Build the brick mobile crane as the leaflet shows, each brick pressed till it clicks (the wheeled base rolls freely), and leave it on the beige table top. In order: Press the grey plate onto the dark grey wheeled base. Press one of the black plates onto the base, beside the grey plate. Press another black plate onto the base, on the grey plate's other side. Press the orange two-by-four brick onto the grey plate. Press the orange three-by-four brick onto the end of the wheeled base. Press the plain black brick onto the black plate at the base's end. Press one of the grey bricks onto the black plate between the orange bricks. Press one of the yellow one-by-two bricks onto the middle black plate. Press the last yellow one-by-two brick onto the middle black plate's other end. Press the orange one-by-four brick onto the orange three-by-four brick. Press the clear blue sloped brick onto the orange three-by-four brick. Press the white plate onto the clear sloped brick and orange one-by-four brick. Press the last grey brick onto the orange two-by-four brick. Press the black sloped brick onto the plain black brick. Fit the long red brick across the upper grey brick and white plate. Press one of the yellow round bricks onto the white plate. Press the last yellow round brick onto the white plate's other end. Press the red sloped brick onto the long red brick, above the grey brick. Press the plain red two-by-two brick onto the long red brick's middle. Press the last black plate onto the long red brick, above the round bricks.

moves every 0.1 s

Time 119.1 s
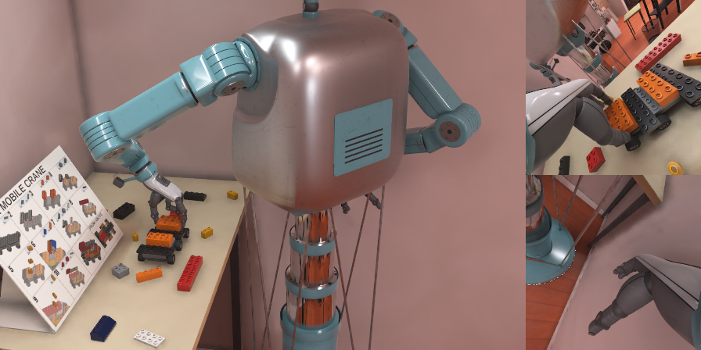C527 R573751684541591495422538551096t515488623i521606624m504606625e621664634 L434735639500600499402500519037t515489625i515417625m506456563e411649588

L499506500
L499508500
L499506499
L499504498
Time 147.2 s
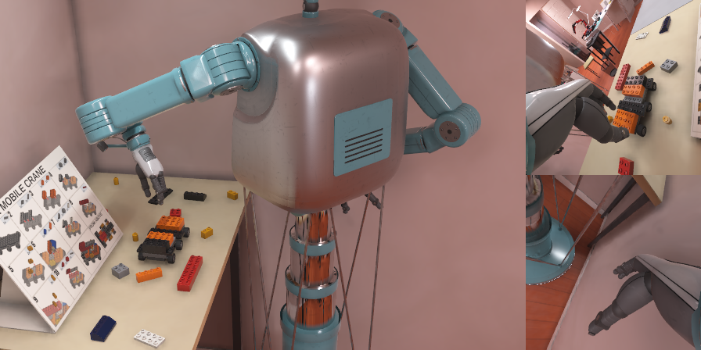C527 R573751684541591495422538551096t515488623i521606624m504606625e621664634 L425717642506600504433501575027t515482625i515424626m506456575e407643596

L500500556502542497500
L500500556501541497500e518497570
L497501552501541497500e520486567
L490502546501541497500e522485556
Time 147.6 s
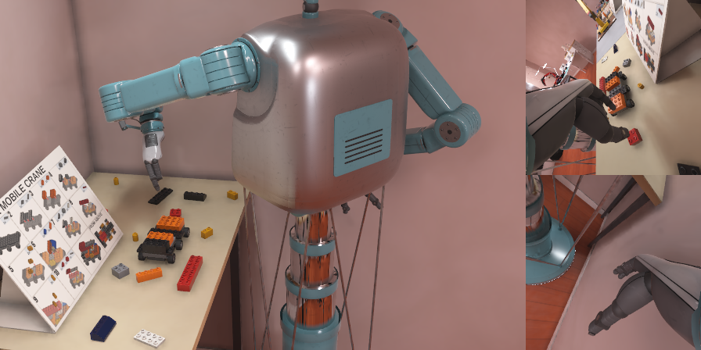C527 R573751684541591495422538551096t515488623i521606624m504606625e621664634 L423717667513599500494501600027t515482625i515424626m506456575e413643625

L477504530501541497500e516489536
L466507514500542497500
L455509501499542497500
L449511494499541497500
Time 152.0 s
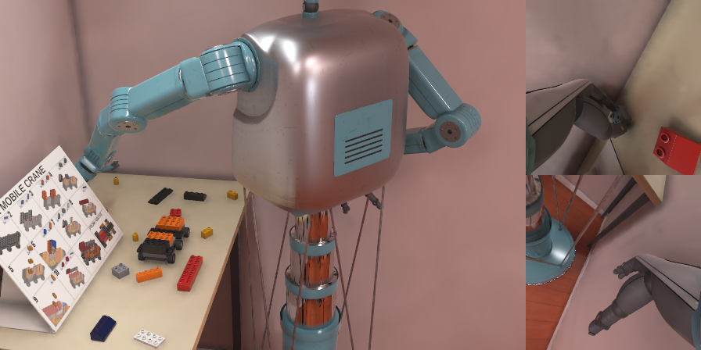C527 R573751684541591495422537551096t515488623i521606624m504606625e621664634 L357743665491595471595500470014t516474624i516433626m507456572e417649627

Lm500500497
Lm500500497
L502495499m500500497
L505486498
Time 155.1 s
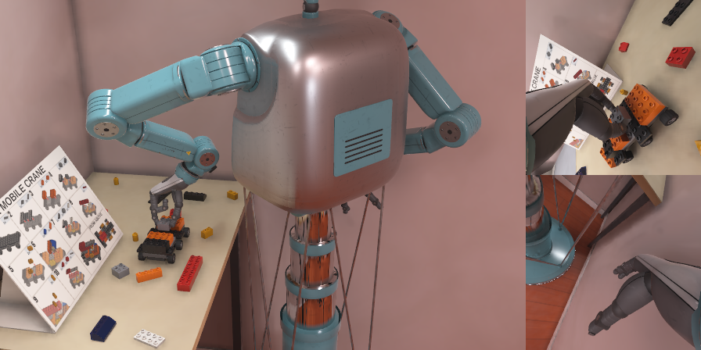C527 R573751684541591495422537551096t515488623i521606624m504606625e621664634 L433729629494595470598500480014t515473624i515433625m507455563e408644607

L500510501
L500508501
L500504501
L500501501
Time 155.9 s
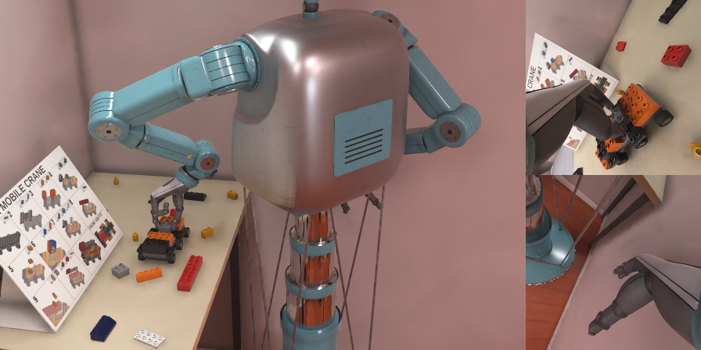C527 R573751684541591495422537551096t515488623i521606624m504606625e621664634 L433732629494595470598500480014t515473624i515433625m507455563e409646608

L500500501
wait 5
L500500499500500501500
L500501499
hold
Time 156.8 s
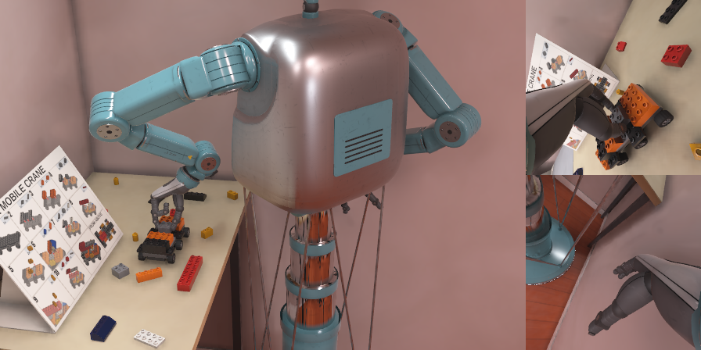C527 R573751684541591495422537551096t515488623i521606624m504606625e621664634 L433732630493595470598501480014t515473624i515433625m507455563e410646608

L500501500500499500500
L499501500
L499502500
L500504500
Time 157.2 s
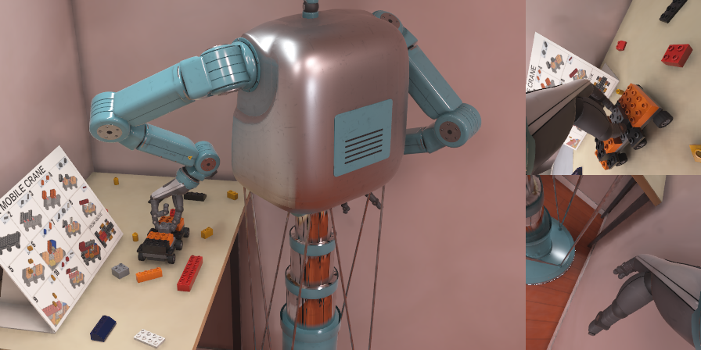C527 R573751684541591495422537551096t515488623i521606624m504606625e621664634 L433733629493595470598501481014t515474624i515433625m507455563e410646608

L502505500
L501503500
hold
hold
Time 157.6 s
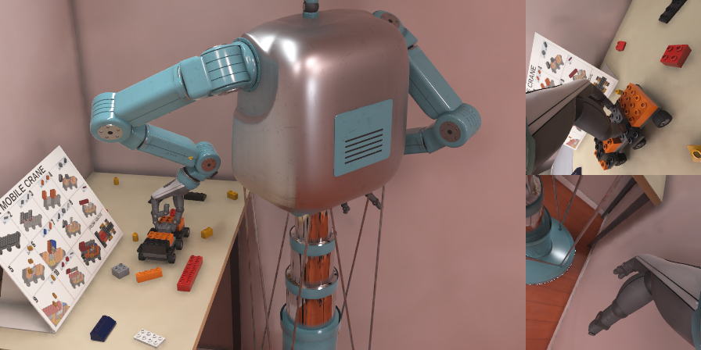C527 R573751684541591495422537551096t515488623i521606624m504606625e621664634 L433733630493595470598501481014t514473624i515432625m507455563e410647609

L500502499
hold
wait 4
L500501500t501491498i502510498
L500500500500501500500t500499500i500501500
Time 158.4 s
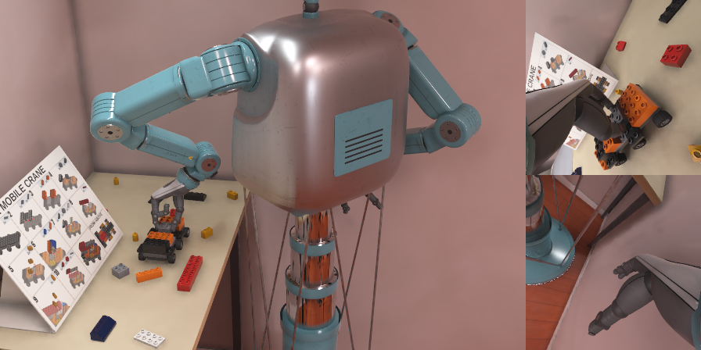C527 R573751684541591495422537551096t515488623i521606624m504606625e621664634 L433733630493595470598501481014t514473624i515432625m507455563e410647609

Lt500501500i500499500
L500500500t500501500i500498500
L500498500t500502500i500498500
L500495500t500502500i500498500
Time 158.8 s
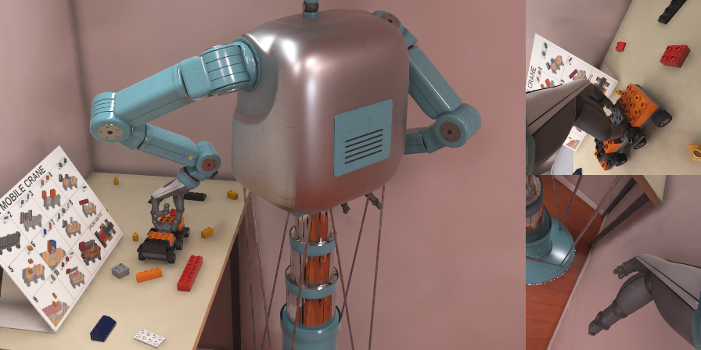C527 R573751684541591495422537551096t515488623i521606624m504606625e621664634 L433733630493595470598501480018t514475624i514430626m507455563e410646609

L500487500t500506500i500495500m500501504
L500482500m500501506
L500486500t501504500i501497500m500500507
Lm500500506
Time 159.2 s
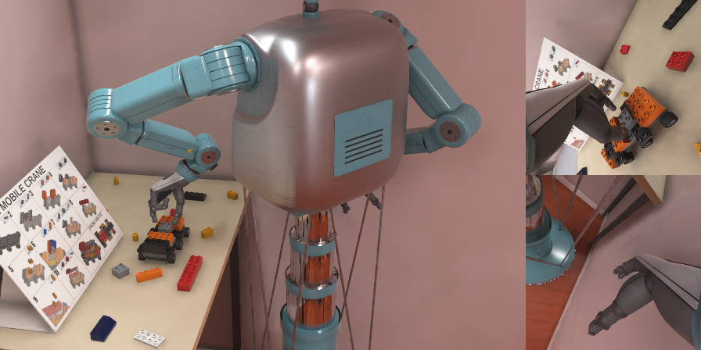C527 R573751684541591495422537551096t515488623i521606624m504606625e621664634 L433727630493595470598501480025t514481624i515425626m507456568e408643608

Lm499500505
Lm499501504
hold
L500498500t500494500i500507500
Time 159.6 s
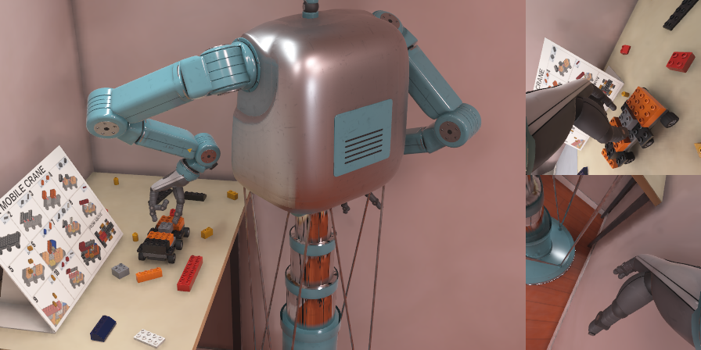C527 R573751684541591495422537551096t515488623i521606624m504606625e621664634 L433727630493595470598501480025t515481624i515425626m506457574e408643608

L500493500t500488500i500513500
L500488500501497501500t500488500i500513500
L500484500502493501500t500489500i500513500
L500483500503485500500i500507499
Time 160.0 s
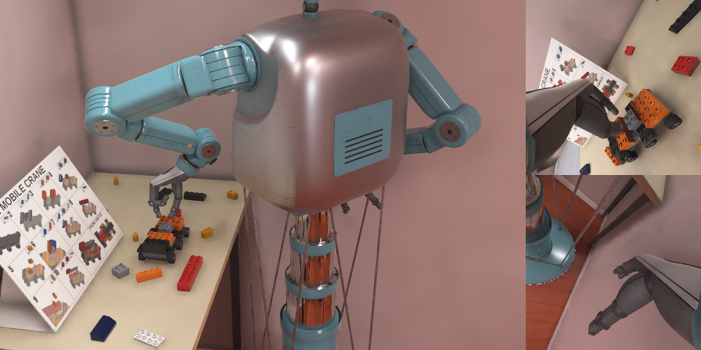C527 R573751684541591495422537551096t515488623i521606624m504606625e621664634 L433722630493596471599502484006t515469624i515438626m506457574e408642607

L499485499505474500500t500497500i500505499e497495497
L498488499507465501500t500498500e498494500
L498490499508461501500t500496498i501506498e497490502
L499493498508460501500t500498500i500500501e498492500
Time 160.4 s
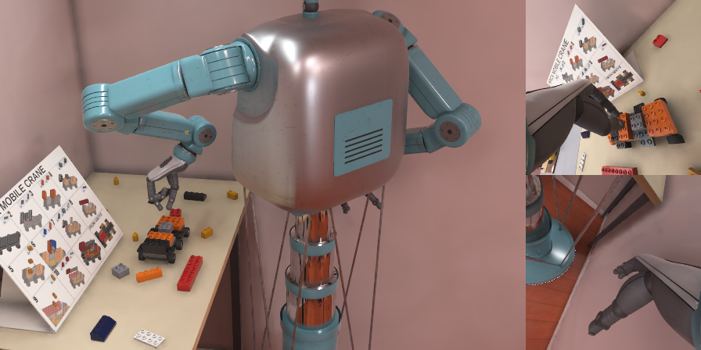C527 R573751684541591495422538551096t515488623i521606624m504606625e621664634 L433717630504598480596502529000t515465624i516444625m506457574e406639606

L500497498507460503500t500496499i500503499e498494501
L500503498506459505500t501491497i501508497m500500498e500500501
L500508499506459506500t500499500i500501500m500499500
L501511499506460506500t499502501i499496501
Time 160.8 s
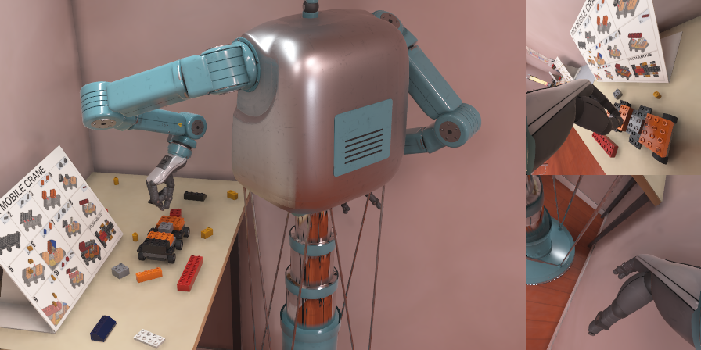C527 R573751684541591495422537551096t515488623i521606624m504606625e621664634 L433717630506599491569502573000t516460623i517448624m506457573e406639606

L500511499505462506500
L500511499504469505500t500502501
L500512500503479503500
L500511500502488501500
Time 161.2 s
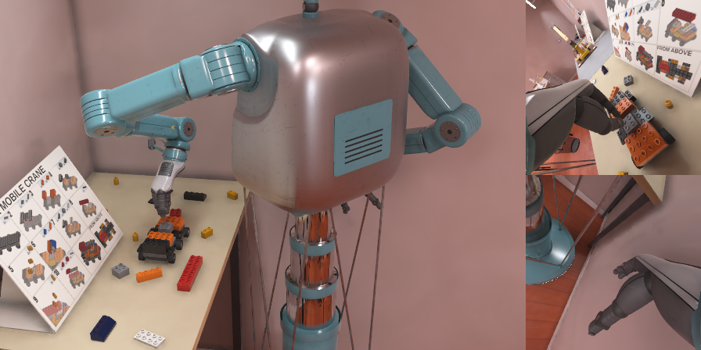C527 R573751684541591495422537551096t515488623i521606624m504606625e621664634 L433722629500600499526501597000t515463624i516444625m506456574e407642603

hold
hold
hold
hold
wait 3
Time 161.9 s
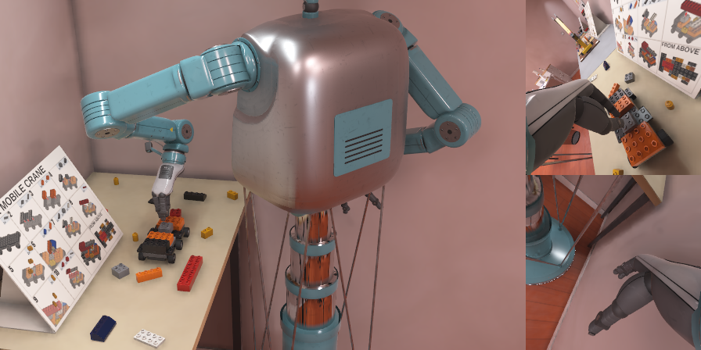C527 R573751684541591495422538551096t515488623i521606624m504606625e621664634 L433724629500600500519500598000t515464625i516444625m506456574e407643603

L500506501
L500511501
L501511501
L500508501
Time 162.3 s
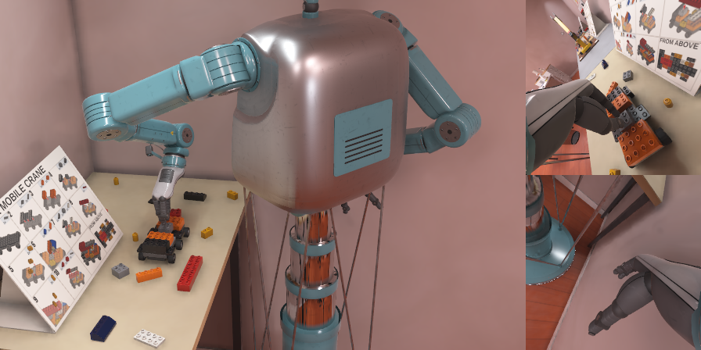C527 R573751684541591495422538551096t515488623i521606624m504606625e621664634 L433727630500600500519500598000t515464625i516444625m506456574e408644604

L500508501
L500510501
L501511502i500499501
L501513502t500499500i500498501
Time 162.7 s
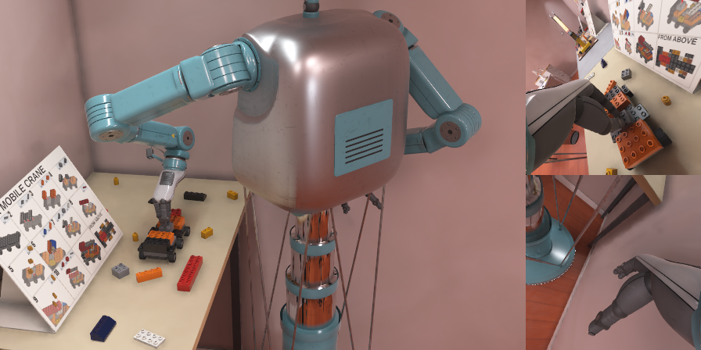C527 R573751684541591495422537551096t515488623i521606624m504606625e621664634 L433729631500600500519500598000t516465625i517447624m506456574e409645605

L500513501i499496502
L499511499t499495499i499493503
L499506497t499494498i499491503e500499501
L499499496t498493498i498490503
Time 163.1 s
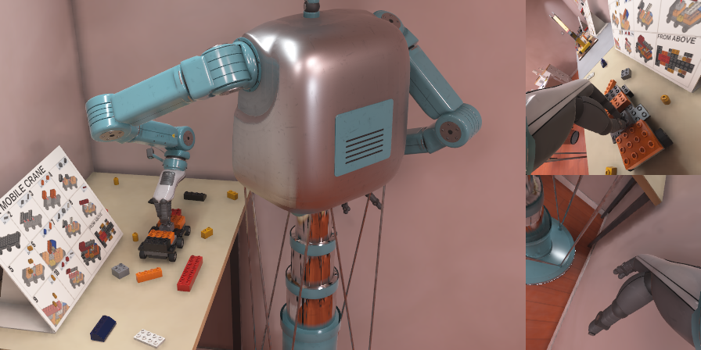C527 R573751684541591495422537551096t515488623i521606624m504606625e621664634 L433729631500600500519500598000t516466625i517448624m506456574e409645605

L499493497t499494498i499490503
L502487499t500498500i499493502
L510485506t500501501i500500499
L517487511i500504499
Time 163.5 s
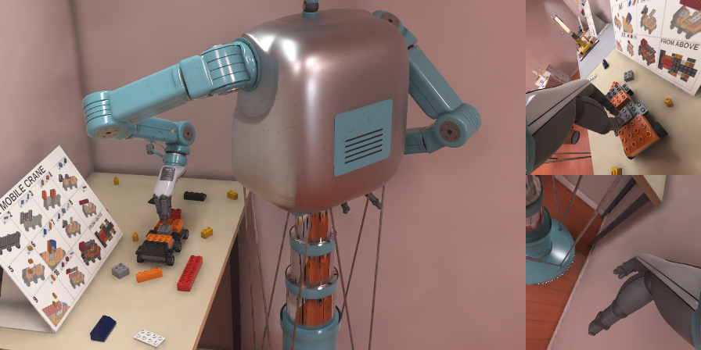C527 R573751684541591495422537551096t515488623i521606624m504606625e621664634 L434726630500600501519499598000t515461624i515438627m506456574e408643605

L514493509t500502500
hold
L501500500i500502499
Li500501499
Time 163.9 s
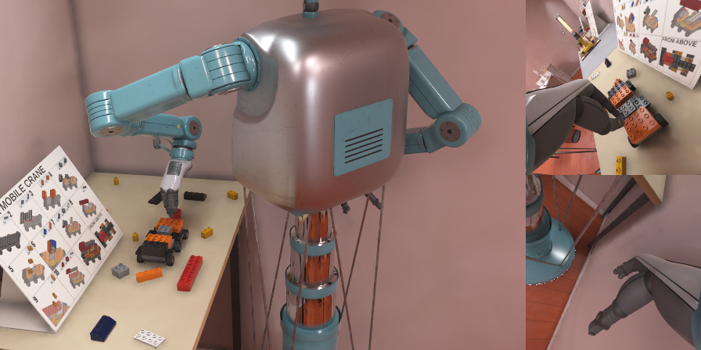C527 R573751684541591495422538551096t515488623i521606624m504606625e621664634 L438723633500600500519500598000t515463624i516442626m506456574e409644608

hold
hold
hold
L500488500500495500500t501503500i500496500
L500475500500489500500t500509500i499491500
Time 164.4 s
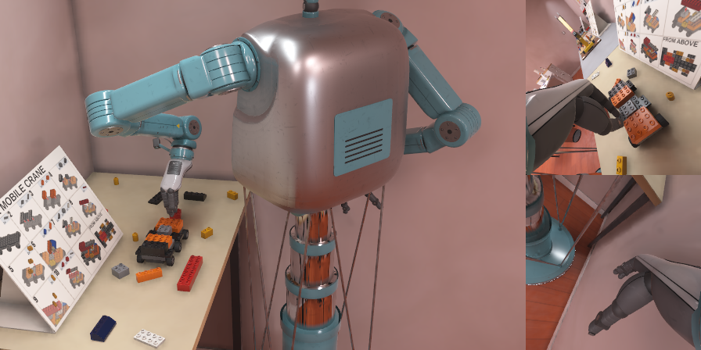C527 R573751684541591495422538551096t515488623i521606624m504606625e621664634 L438722633500600500517500599000t515464624i516443625m506456574e408643607

L500460500500481500500t500514500i499485500
L501452500500475500500t500517500i499483500
L505452502500469500500
L508458504499464500500
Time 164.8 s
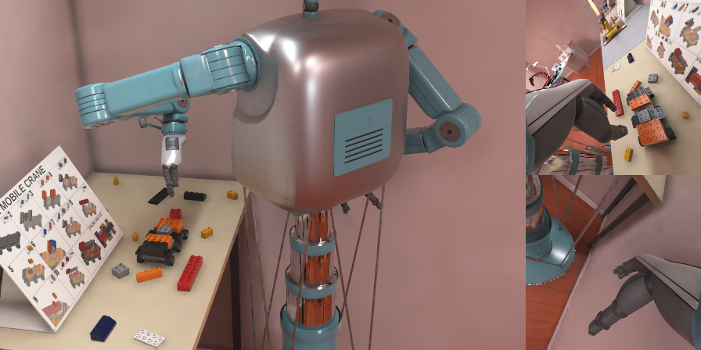C527 R573751684541591495422537551096t515488623i521606624m504606625e621664634 L438706633500600501489499599022t515478624i515428625m506456574e405636601

L511472506499461500500
L511485507500461499500
L512494507500461499500
L513498507500461499500e498495482
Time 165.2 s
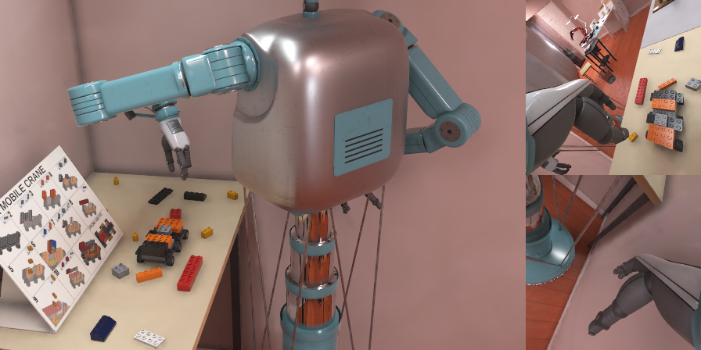C527 R573751684541591495422537551096t515488623i521606624m504606625e621664634 L443695636499600501439499580028t515483624i515424625m506456574e404632594

L514501507500461500500e499495481
L514502508500461500500
L513505507500461499500
L512509506501461499500
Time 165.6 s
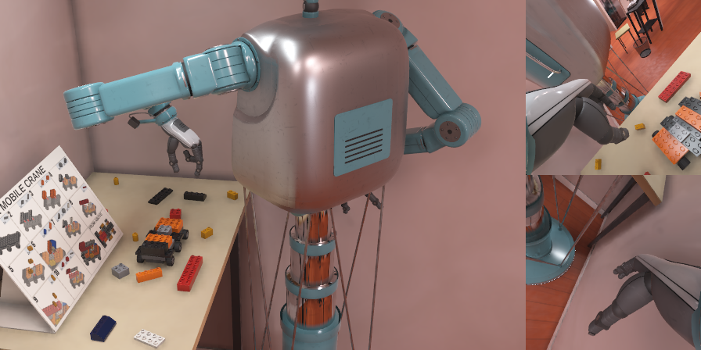C527 R573751684541591495422538551096t515488623i521606624m504606625e621664634 L449696640499600500404499528028t515483624i515424625m506456574e404631586

L510518505501461500500
L508527504501461500500
L505540503501462500500
L502549501501462500500
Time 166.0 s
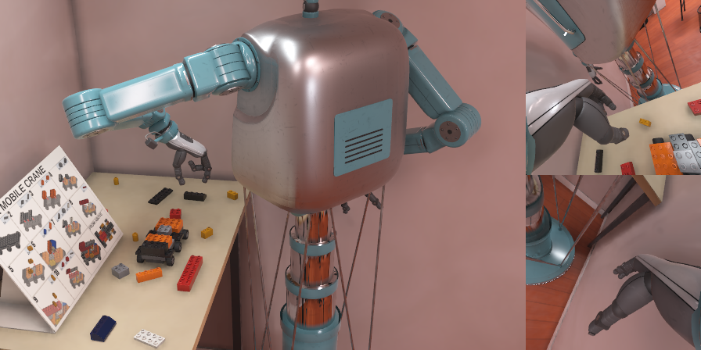C527 R573751684541591495422537551096t515488623i521606624m504606625e621664634 L452707642499600500404499473028t515483624i515424625m506456574e407632576

L500553500501463500500
L499549499501465500500
L500539499501473500500
L501528499501481500500
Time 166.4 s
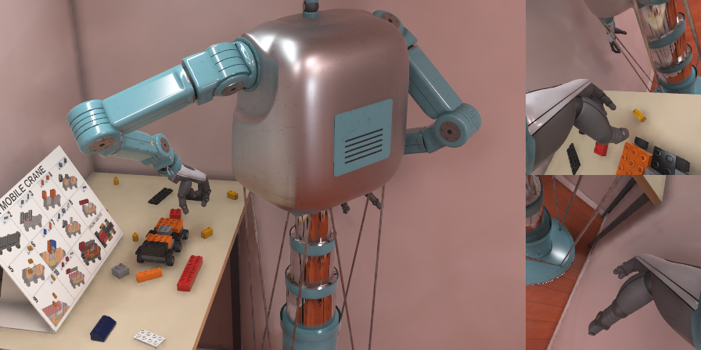C527 R573751684541591495422537551096t515488623i521606624m504606625e621664634 L452726642500600499428500431028t515483624i515424625m506456574e410638573

L501516499501490501500e502506500
hold
hold
L500500500500500500500
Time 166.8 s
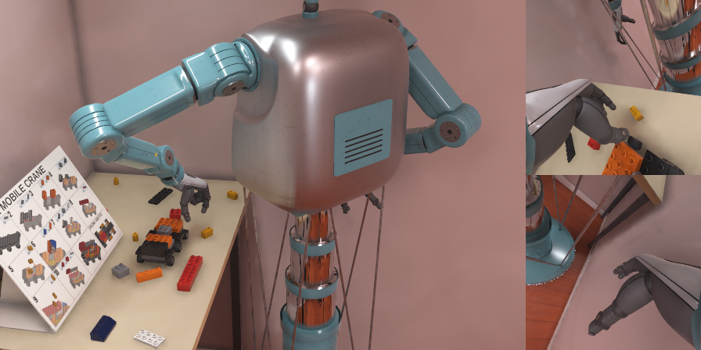C527 R573751684541591495422537551096t515488623i521606624m504606625e621664634 L452730642500600500434500425028t515483624i515424625m506456574e410640573

hold
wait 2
L508509498
L515519497
L517524497
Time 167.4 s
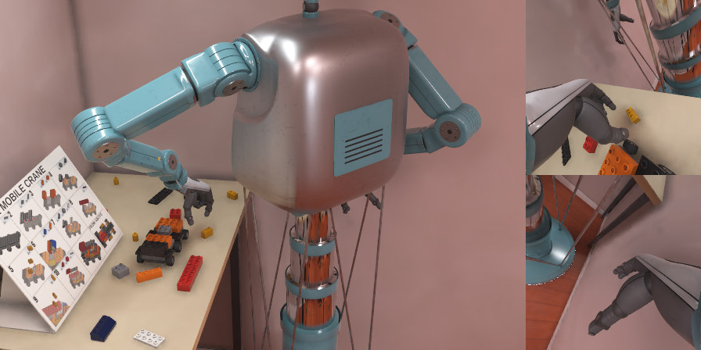C527 R573751684541591495422538551096t515488623i521606624m504606625e621664634 L455734641500600500434500425028t515483624i515424625m506456574e411643574

L513523497e510521500
L508521498e511520498
L503519499e509516498
L500511500
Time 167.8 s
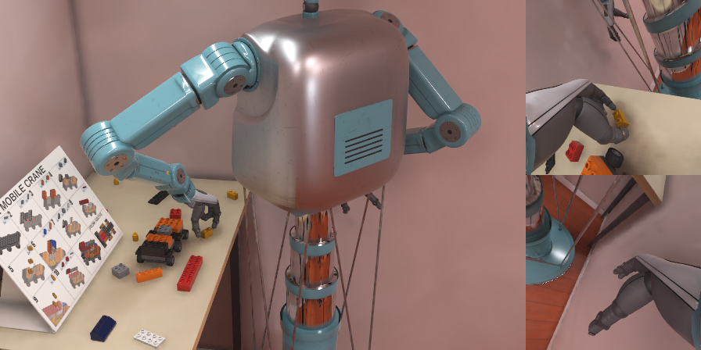C527 R573751684541591495422537551096t515488623i521606624m504606625e621664634 L459742641500600500434500425028t515483624i515424625m506456574e415651574

L500504500
hold
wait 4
Lt500495500i500504500
hold
